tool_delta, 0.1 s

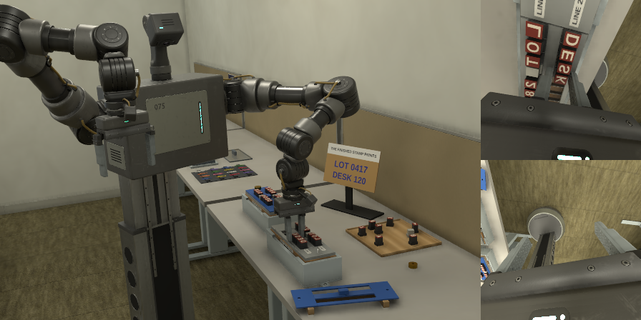R -278 322 1225, 0 100 0, -79 0 -61, 110. L 123 651 1536, 0 100 0, -95 0 -31, 27. Base. Camera 750, -2 26 97, 100 6 0

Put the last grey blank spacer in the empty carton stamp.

R500500500 L500500495500500500506 B500500500
